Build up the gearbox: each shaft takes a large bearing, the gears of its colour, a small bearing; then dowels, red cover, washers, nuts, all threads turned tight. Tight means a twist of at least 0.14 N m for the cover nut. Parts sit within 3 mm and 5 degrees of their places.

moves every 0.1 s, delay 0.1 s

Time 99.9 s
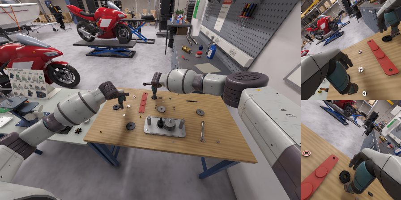C545 R510654427501600499505501600059t521518653i533599655m509598654e590561324 L444647388500600499511499401067t522485653i533398655m509398654e364605283

L457520519501496500500e489494489
L470519513501497500500
L482517508
R500500500 L493510503
L497504501
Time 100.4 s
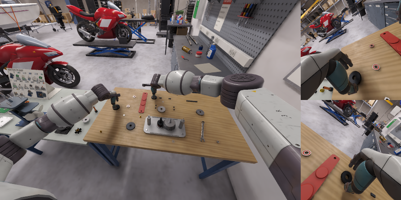C545 R510656427500600500505500600059t521518653i533599655m509598654e588563325 L427657395500600500515500401067t522485653i533398655m509398654e359603279

hold
hold
hold
R500507501
R500513501
R500517501
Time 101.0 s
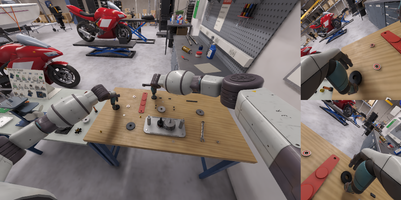C545 R510657428500600500505500600059t521518653i533599655m509598654e587564325 L427657395500600500515500401067t522485653i533398655m509398654e358603278

R500514501500499501500
R500512500
R501511499500500500500
hold
R500503500
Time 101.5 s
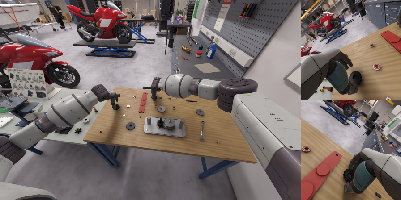C545 R510664428500600500504500600059t521518653i533599655m509598654e586568324 L427657395500600500515500401067t522485653i533398655m509398654e358603278

Ri500499500
hold
hold
Rt500503500i500497500m500497500
Rt500505500i500495500m500495500
Ri500495500m500495500
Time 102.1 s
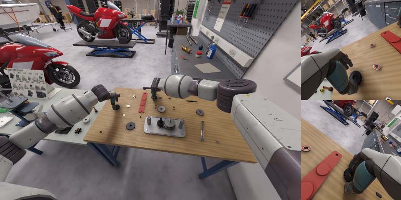C545 R510664428500600500505500600058t521519653i533597655m509596654e586569324 L427657395500600500515500401067t522485653i533398655m509398654e358603278

Rt500505500i500495500m500495500
Ri500495500m500495500
Rt500505500i500495500m500495500
Ri500495500m500501500 L500500501
Rt500505500i500495500
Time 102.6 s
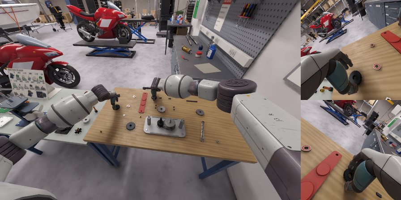C545 R510664428500600500505500600046t521522654i533589655m509589655e586569324 L427657395500600500515500401067t522485653i533398655m509398654e358603278

Rt500501500i500498500
Rt501506499i500497499m500495499
Rt501512498i499495499m500492499
Rt502517497i499493498m500491498
hold
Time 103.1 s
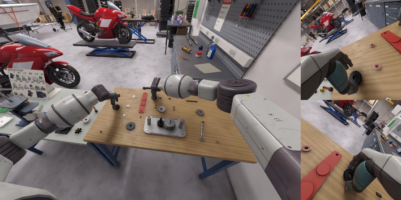C545 R510664428500600500505500600043t521524653i533587655m509588654e586569324 L427657395500600500515500401067t522485653i533398655m509398654e358603278

Rt501517497i499492498m500493498
hold
hold
R501492498e504491501
R501481493
R503469480
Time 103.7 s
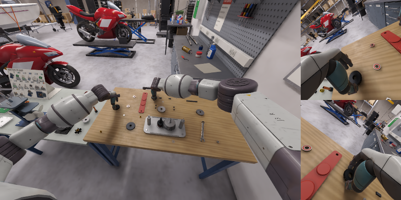C545 R510663426500600500505500600042t521525653i533587654m509588654e586568324 L427657395500600500515500401067t522485653i533398655m509398654e358603278

R504466465500501500500
R506467453e537477489
R506469448499502500500e536477488
R507472446499502500500e535479487
R506475445e532483486
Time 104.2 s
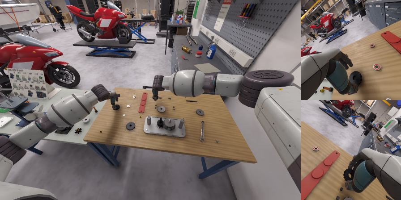C545 R512646405500600501507499600042t521525653i533587654m509588654e605556319 L427657395500600500515500401067t522485653i533398655m509398654e358603278

R506474446498501500500e530482486
R506472446498502500500e526482486
R507477444e525486486
R507480443499502499500e523488486
R507487441e521493486
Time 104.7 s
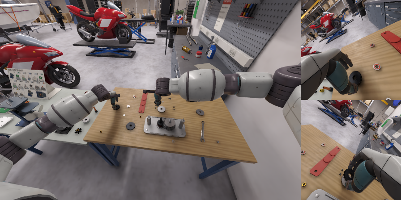C545 R515634380499600501509499600042t521525653i533587654m509588654e617550313 L427657395500600500515500401067t522485653i533398655m509398654e358603278

R506493441e519497487
R506500444498501500500e516501489
R506504450498502500500e512503491
R504508464e507505494
R502509479
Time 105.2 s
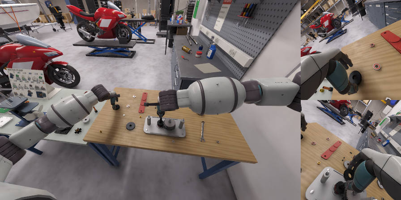C545 R519632353499600501512499599042t521525653i533587654m509588654e626549306 L427657395500600500515500401067t522485653i533398655m509398654e358603278

R501509491
hold
R500500500
hold
hold
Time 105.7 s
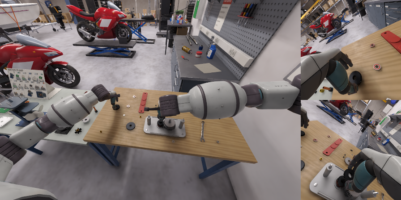C545 R519635350500600500512500599042t521525653i533587654m509588654e627551305 L427657395500600500515500401067t522485653i533398655m509398654e358603278

R500502500 L500507499
R499505500 L499513499
R499513500 L499517499
R500519500 L499514500
R500524499e497513501 L500513500
